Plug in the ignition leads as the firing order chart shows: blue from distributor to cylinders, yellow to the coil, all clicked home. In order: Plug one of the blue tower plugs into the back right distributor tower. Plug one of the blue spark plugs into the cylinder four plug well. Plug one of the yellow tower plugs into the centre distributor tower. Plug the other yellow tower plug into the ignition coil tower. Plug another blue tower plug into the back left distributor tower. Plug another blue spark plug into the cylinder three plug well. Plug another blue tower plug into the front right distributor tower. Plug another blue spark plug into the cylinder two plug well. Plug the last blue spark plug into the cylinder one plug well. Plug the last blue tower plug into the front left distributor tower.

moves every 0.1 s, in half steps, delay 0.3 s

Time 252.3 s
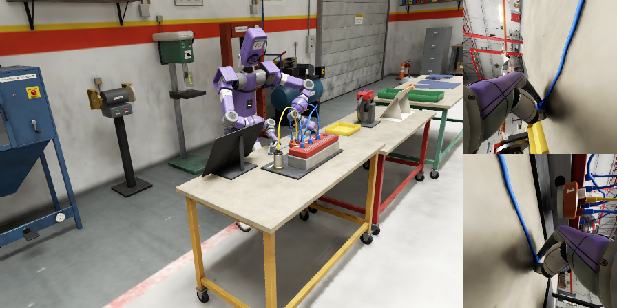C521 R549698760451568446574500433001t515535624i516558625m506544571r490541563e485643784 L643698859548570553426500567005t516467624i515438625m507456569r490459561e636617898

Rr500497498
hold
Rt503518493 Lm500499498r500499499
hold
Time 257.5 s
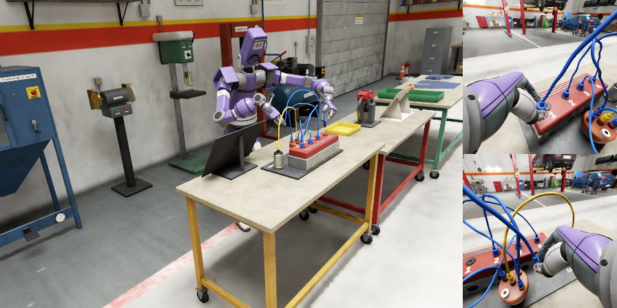C521 R571647740562578505511498401001t514535624i519558625m506544567r490538558e473642784 L640649765448580470447498585006t515467624i515438625m507455563r490462559e637607872

L479532472
L480528487
L484520491498500499500
R500500500 L493510496
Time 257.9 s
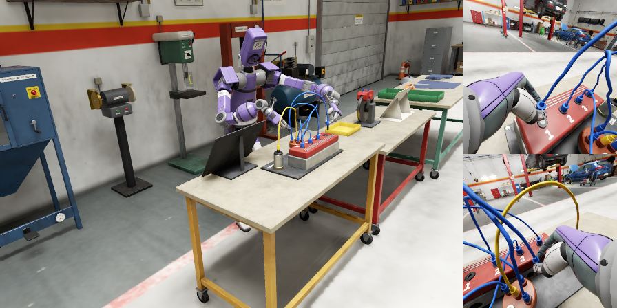C521 R574650736568574506508501400001t514535624i519558625m506544567r490538558e474643785 L640652755440572465448499586006t515467624i515438625m507455563r490462559e632613863

L496504498
hold
hold
L500500500
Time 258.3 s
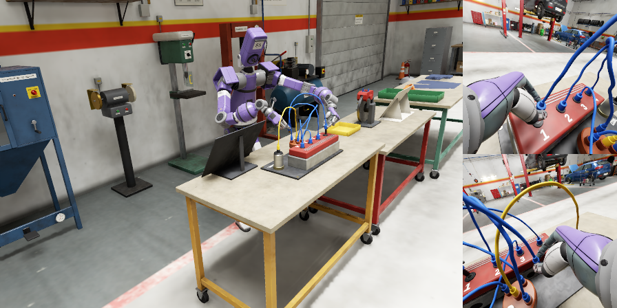C521 R574649736568574506508501400001t514535624i519558625m506544567r490538558e474643785 L637656753440572464448500586006t515468624i515438625m507455563r490462559e631615862

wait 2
L497502501502500501500
L496504503
L496506503503500499500
L499506502
L500506500
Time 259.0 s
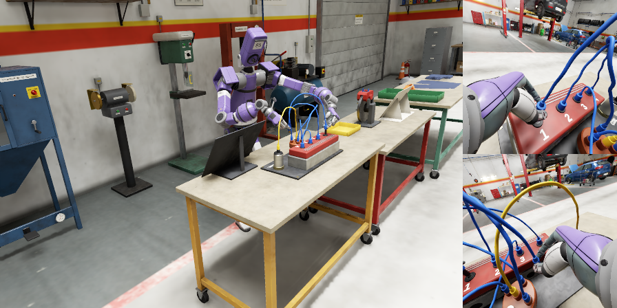C521 R574650736568574506508501400001t514535624i519558625m506544567r490538558e474643785 L636656753440572465448499586007t515468624i515438625m507455563r490462559e631615862

L500510500
L500510500
L500508500
L500504500
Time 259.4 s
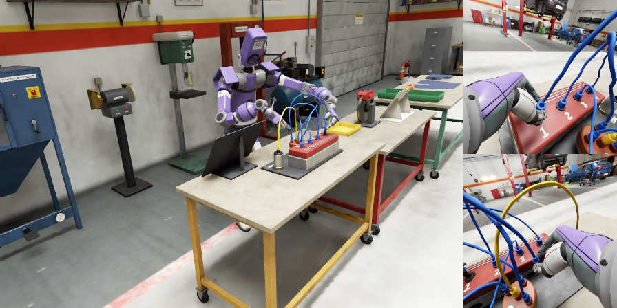C521 R574649736568574506508501400001t514535624i519558625m506544567r490538558e474643785 L636658753440572465448498586007t515468624i515438625m507455563r490462559e630615862

hold
hold
L500506500
L500514500
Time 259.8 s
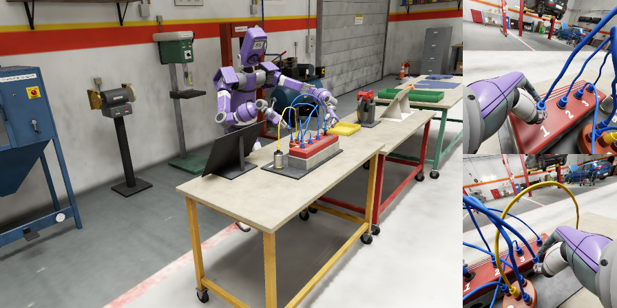C521 R574649736568574506508501400001t514535624i519558625m506544567r490538558e474643785 L636659753440572465448499586007t515468624i515438625m507455563r490462559e630616862

L500516500
L500516500
L500520500
L499524502
L499522502500500500500
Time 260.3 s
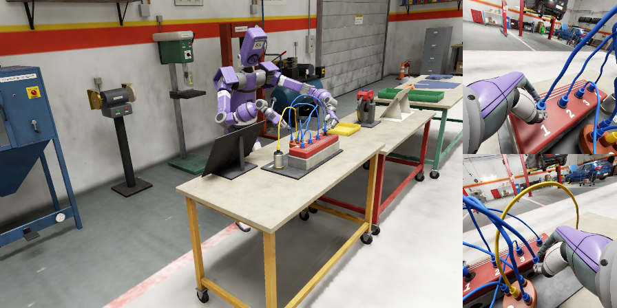C521 R574649736568574506508501400001t514535624i519558625m506544567r490538558e474643785 L636661753440572465448499586007t515468624i515438625m507455563r490462559e629617861

L499526502
L499530502
L499534502
L496538503
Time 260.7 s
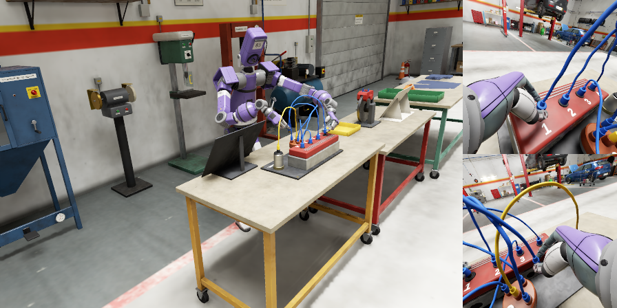C521 R574649736568574506508501400001t514535624i519558625m506544567r490538558e474643785 L636663753440572464448499585007t517468624i515438625m507455563r490462559e629618861

L496534503
hold
hold
L497514501
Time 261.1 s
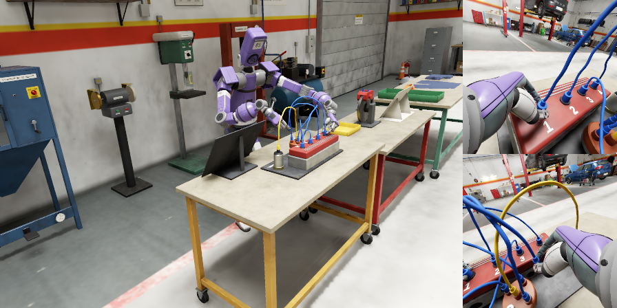C521 R574650736567574506508501400001t514535624i519558625m506544567r490538558e474644785 L637666753440572464448500585007t518469624i516439625m507455563r490462559e628620860

L496506503e506492501
L496500503
L497496501
L499496502
